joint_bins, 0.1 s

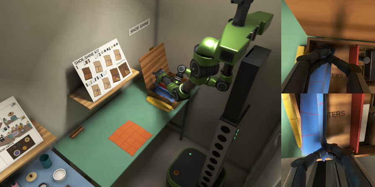R joints -7 -8 104 38 -91 98, 410 -117 947, 1 -2 -100, 2 -100 2, 0, tips 0 -14 142, 12 -4 144, -12 -1 142. L joints -30 22 65 33 -52 101, 605 -108 946, 34 -1 -94, 2 -100 2, 0, tips 0 6 141, 12 -7 144, -12 -6 144. Torso joints 808. Base. Camera -288 1229 2240, 47 -59 -66, -78 -63 0

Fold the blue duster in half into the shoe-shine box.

129 128 123 125 130 125 0 128 128 128 128 128 128 128 128 128 127 131 117 134 135 122 0 128 128 128 128 128 128 128 128 128 128 128 128 128
